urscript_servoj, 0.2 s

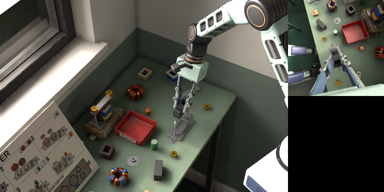R joints -7 31 -7 109 30 50 52, 467 98 884, -9 32 -94, 96 29 0, 26. Torso joints 327. Camera -369 867 2120, 56 -40 -72, -61 -80 -3
servoj([-0.1241, 0.5368, -0.1289, 1.9091, 0.5228, 0.8691, 0.9087])
rq_move(206)
set_torso([0.327])

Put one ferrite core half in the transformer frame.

servoj([-0.1020, 0.6173, -0.0983, 1.9152, 0.5394, 0.8007, 0.8200])
rq_move(223)
